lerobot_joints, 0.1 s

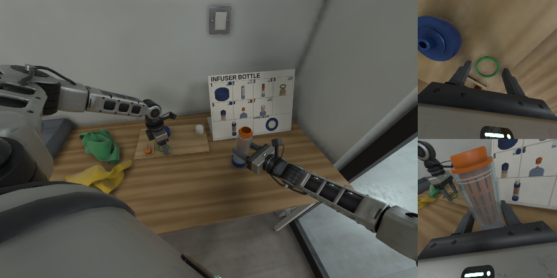R joints 59 13 -102 64 -147 -19 -148, 512 127 897, 32 92 -21, 94 -33 0, 56. L joints 76 69 -113 82 89 -53 -12, 396 455 821, 0 0 -100, -46 -89 0, 70. Torso joints 485. Base. Head 30 47. Camera 109 40 1359, 59 34 -73, 50 -86 0
{"right_j1.pos": 59.3, "right_j2.pos": 13.0, "right_j3.pos": -101.6, "right_j4.pos": 63.6, "right_j5.pos": -147.4, "right_j6.pos": -19.5, "right_j7.pos": -147.9, "right_grip.pos": 51, "left_j1.pos": 76.2, "left_j2.pos": 69.0, "left_j3.pos": -113.5, "left_j4.pos": 82.4, "left_j5.pos": 89.5, "left_j6.pos": -53.4, "left_j7.pos": -12.5, "left_grip.pos": 63, "t1.pos": 485.4, "forward.pos": 0.0, "left.pos": 0.0, "turn_left.pos": 0.0, "pan.pos": 30.2, "tilt.pos": 46.7}

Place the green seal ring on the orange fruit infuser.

{"right_j1.pos": 59.4, "right_j2.pos": 13.0, "right_j3.pos": -101.8, "right_j4.pos": 63.6, "right_j5.pos": -147.4, "right_j6.pos": -19.1, "right_j7.pos": -147.7, "right_grip.pos": 42, "left_j1.pos": 76.2, "left_j2.pos": 68.9, "left_j3.pos": -113.4, "left_j4.pos": 82.2, "left_j5.pos": 89.6, "left_j6.pos": -53.4, "left_j7.pos": -12.6, "left_grip.pos": 27, "t1.pos": 485.3, "forward.pos": 0.0, "left.pos": 0.0, "turn_left.pos": 0.0, "pan.pos": 30.1, "tilt.pos": 46.7}
